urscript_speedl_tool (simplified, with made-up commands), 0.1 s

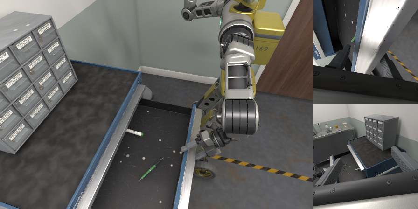R 73 236 975, -63 16 -76, -77 -10 62, 110. L 133 734 378, -82 55 -16, 57 80 -16, 68. Camera 793, 0 74 67, 100 0 0

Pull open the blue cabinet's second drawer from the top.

right: speedl(in_tool([0.000, 0.000, 0.000, 0.00, 0.00, 0.00]), a=5)
right: rq_move(0)
left: speedl(in_tool([0.000, 0.000, 0.000, 0.00, 0.00, 0.00]), a=5)
left: rq_move(82)
